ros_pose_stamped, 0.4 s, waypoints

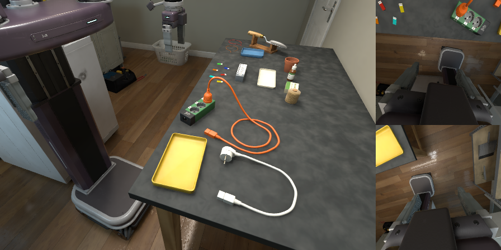R 373 -364 1152, 0 0 -100, 0 -100 0, 94. L 347 272 1087, 0 0 -100, 0 -100 0, 94. Camera 744 -439 1362, -33 68 -65, 90 43 0
right_pose: {position: {x: 0.3725, y: -0.3644, z: 1.1525}, orientation: {x: -1.000, y: 0.000, z: 0.000, w: 0.000}}
right_gripper: {position: 0.0940}
left_pose: {position: {x: 0.3473, y: 0.2719, z: 1.0871}, orientation: {x: -1.000, y: 0.000, z: 0.000, w: 0.000}}
left_gripper: {position: 0.0940}

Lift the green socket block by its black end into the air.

right_pose: {position: {x: 0.3757, y: -0.3519, z: 1.1458}, orientation: {x: -1.000, y: -0.018, z: -0.007, w: 0.006}}
left_pose: {position: {x: 0.3521, y: 0.2707, z: 1.0836}, orientation: {x: -1.000, y: -0.004, z: -0.024, w: 0.008}}
left_gripper: {position: 0.0890}
